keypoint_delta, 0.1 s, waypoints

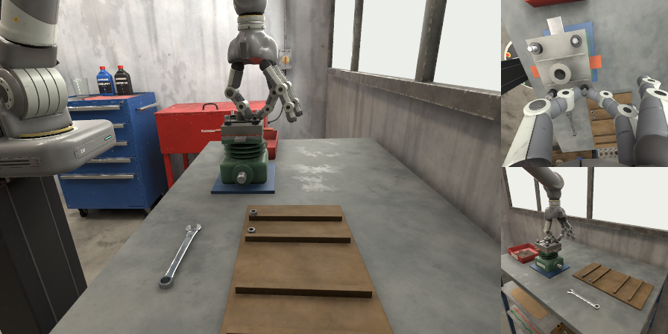R 5 113 695, 0 100 0, 96 0 -29, 8, tips 0 -17 175, 30 100 175, 0 14 177, -30 94 177. Camera 308, -2 35 94, 100 5 0

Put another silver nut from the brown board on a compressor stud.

R500502500510499496493499501t500505498i500500500m500492496r500500500
